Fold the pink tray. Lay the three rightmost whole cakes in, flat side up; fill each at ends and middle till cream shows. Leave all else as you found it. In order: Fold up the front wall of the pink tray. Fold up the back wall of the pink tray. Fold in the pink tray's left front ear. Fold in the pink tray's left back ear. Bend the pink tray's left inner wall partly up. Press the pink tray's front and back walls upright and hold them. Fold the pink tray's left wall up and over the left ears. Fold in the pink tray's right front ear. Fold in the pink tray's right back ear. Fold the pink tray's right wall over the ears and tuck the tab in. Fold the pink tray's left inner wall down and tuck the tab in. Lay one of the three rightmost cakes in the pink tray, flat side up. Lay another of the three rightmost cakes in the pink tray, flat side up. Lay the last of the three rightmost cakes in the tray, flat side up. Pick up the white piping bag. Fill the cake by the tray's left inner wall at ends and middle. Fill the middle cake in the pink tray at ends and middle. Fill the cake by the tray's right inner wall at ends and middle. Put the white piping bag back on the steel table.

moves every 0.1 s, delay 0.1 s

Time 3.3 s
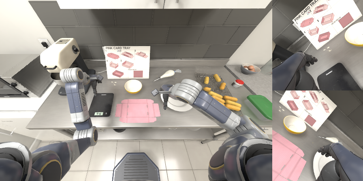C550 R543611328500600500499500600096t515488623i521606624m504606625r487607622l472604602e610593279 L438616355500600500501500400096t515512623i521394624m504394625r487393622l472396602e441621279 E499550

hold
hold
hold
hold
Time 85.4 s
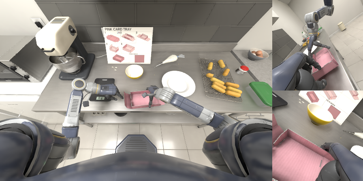C558 R527651331486599493489505599096t527470615i522607620m504608628r483640603l461625583e606605268 L473637322537593504408538489014t521472625i522426629m505460564r491462559l479462554e423624250 E500558

L507525500501500495500
L510511500501500496500
L514499500501500495500
L517492501500500494500i499499499e500500502
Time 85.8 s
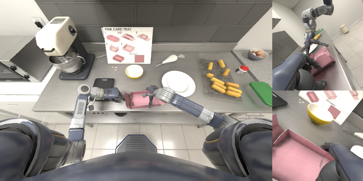C558 R527651331486599493489505599096t527470615i522607620m504608628r483640603l461625583e606605268 L476646323543590505411544490014t521472625i522426629m505460564r491462559l479462554e430626247 E500558

L518491502500500494500i499495499
L518494502501500493500i499493499
L519497501501500493500i500496499
L518499501501500494500i500501499
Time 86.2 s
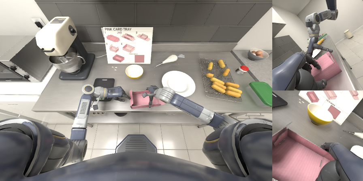C558 R527651331486599493489505599096t527470615i522607620m504608628r483640603l461625583e606605268 L486643324553585506416553490016t521472625i521422628m505460564r491462559l479462554e431627247 E500558

L515501501501500496500
L512504501
L511504500
L509502500500500501500
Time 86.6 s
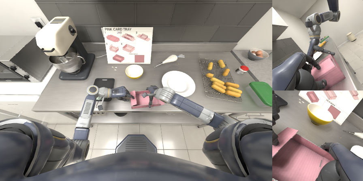C558 R527651331486599493489505599096t527470615i522607620m504608628r483640603l461625583e606605268 L491643324557582506419557491015t521472625i521425627m505460564r491462559l479462554e433627247 E500558

L508501500499500510500
L507501501498500519500
L507503500497500525500e475490525
L506505500497500527500e473486534
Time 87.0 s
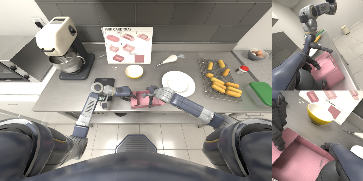C558 R527651331486599493489505599096t527470615i522607620m504608628r483640603l461625583e606605268 L495645325540592504409540490015t521472625i521425627m505460564r491462559l479462554e430626251 E500558

L505506500498500525500
L504508500498499521500
L502509500499499515500
L499509500499500509500
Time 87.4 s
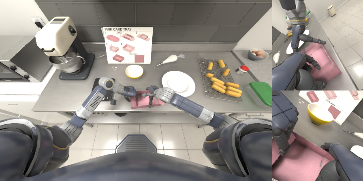C558 R527651331486599493489505599096t527470615i522607620m504608628r483640603l461625583e606605268 L496648325505600501401505489015t521472625i521424627m505460564r491462559l479462554e422620266 E500558

L497508499
L497507498t500499499
hold
L499501499
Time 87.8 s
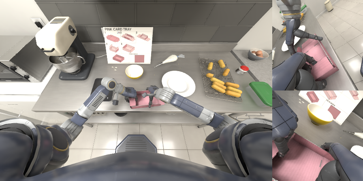C558 R527651331486599493489505599096t527470615i522607620m504608628r483640603l461625583e606605268 L495652324500600500401500489015t521472625i521424627m505460564r491462559l479462554e421620268 E500558

Lm500499500
hold
Lt494498500i495505499m501497511r500498507l500499505
Lt493497500i494507498
Lt495497500i495508498
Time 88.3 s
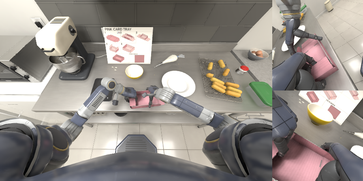C558 R527651331486599493489505599096t527470615i522607620m504608628r483640603l461625583e606605268 L495652324500600500401500489013t518471624i518427627m506459569r491461563l479462557e422620267 E500558

Lt498497500i498504499
Lt501489496i501512497m500499501r499499499l500500499
Lt503476490i504524492m500499498r500500497l500500497
Lt504466483i506532486m500500497r500500497
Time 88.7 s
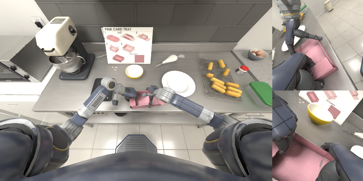C558 R527651331486599493489505599096t527470615i522607620m504608628r483640603l461625583e606605268 L494652324500600500401500489008t516469624i515435624m507457572r490460565l479461559e422620267 E500558

Lt504466484i504524490m500500497r500500497l501499497
Lt504465483i503517493m500500497r500500497
Lt503468486i503515495m500500497r500500497l501499498
Lt503468485m500500497r500500497l500500498
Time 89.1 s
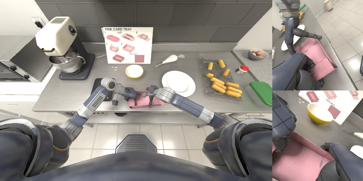C558 R527651331486599493489505599096t526470615i521607620m503608628r483640603l461625583e606605268 L494652325499600500401499489002t517467623i518444621m507456568r490460561l479460555e422620267 E500558

Li501517493m500500497r500500497l500500498
hold
L500499498501500494500m500500497r500499498l500499498
L498499498501500488500
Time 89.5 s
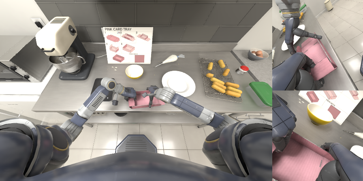C558 R527651331486599493489505599096t526470615i521607620m503608628r483640603l461625583e606605268 L494652325501600500401501489002t517466623i517443622m506455566r491460558l479460553e422620267 E500558

L497498498501500486500
L498498499501500487500m500500498r499499499l500499499
L501499499500500498500
L504499500499500510500
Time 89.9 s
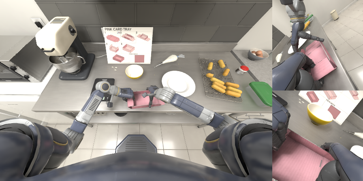C558 R527651331486599493489505599096t526470615i522607620m503608628r483640603l461625583e606605268 L493652324517599502402517489002t517466623i517443622m506454565r490459557l478459551e424623258 E500558

L505499500498500513500m500501498r500499499
L504501499498500511500
hold
L502502499t503467485i502516494r500499499
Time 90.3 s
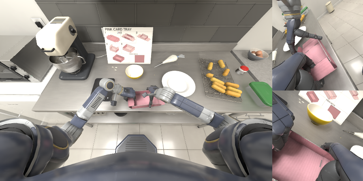C558 R528651331486599493489506599096t526470615i521607620m503608628r483640603l461625583e606605268 L494652325503600501401503489003t517467623i517444622m506454563r490458556l478458551e422621265 E500558

hold
hold
L501501499499500498500
L500500499500500492500e501503489
L499499498500499489500
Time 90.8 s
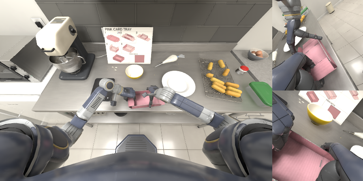C558 R527651331486599493489506599096t526470615i521607620m503608628r483640603l461625583e606605268 L494652325506600502401506489003t517467623i516444622m507454564r490457556l478458551e422621263 E500558

L499498498500499490500
L501499499499500500500
L503500500498500511500
L504500500498500513500
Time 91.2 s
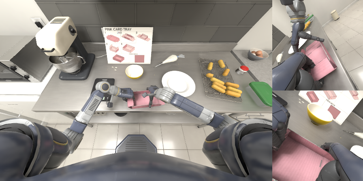C558 R527651331486599493489505599096t526470615i521607620m503608628r483640603l461625583e606605268 L493652325515599502402516489003t516467623i516443622m507454564r490457556l478458551e423623259 E500558

L504501499498500511500
hold
hold
hold
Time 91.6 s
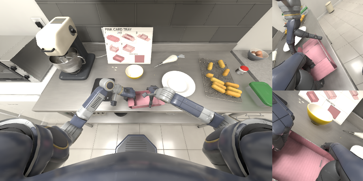C558 R528651331486599493489506599096t526470615i521607620m503608628r483640603l461625583e606605268 L494652325503600501401503489003t517467623i516444622m507454563r490457556l478458551e422620265 E500558

L502502499498500504500t507509503i499493500m498506498r500503502l501502502
Lt512508502m497506498
Lt513507501m497506497r500503502l501502502
Lt511506501i499493499m497505498r500503501l502502502
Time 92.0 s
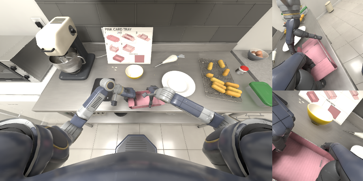C558 R527651331486599493489506599096t526470615i522607620m504608628r483640603l461625583e606605268 L494652325502600501401502489010t522474625i516439622m505459562r490460557l479460552e421620266 E500558

Lt502503501m499504501r500502501
Lt493498500i500497499m502502504l501501501
Lt490494499m504498506
Li500501500m503495504
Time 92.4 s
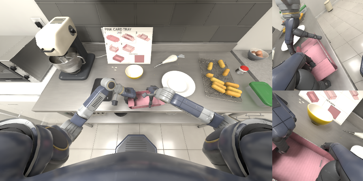C558 R527651331486599493489505599096t527470615i522607620m504608628r483640603l461625583e606605268 L494652324500600500401500489015t530479626i515433621m503463562r490462559l480462554e421620267 E500558

Lt497497499m503494503
Lt498497499m501494501
Lt498496499m500496499
Lt498496499m497499496
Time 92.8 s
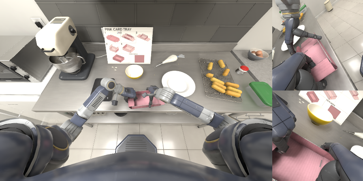C558 R527651331486599493489505599096t527470615i522607620m504608628r483640603l461625583e606605268 L494652324500600500401500489012t522473625i515434621m508457567r490462559l479462554e421620267 E500558

Lt500499500m497503495
Lm497505497
L498498500t502502501m497506497
L497496500t502502501m498506498
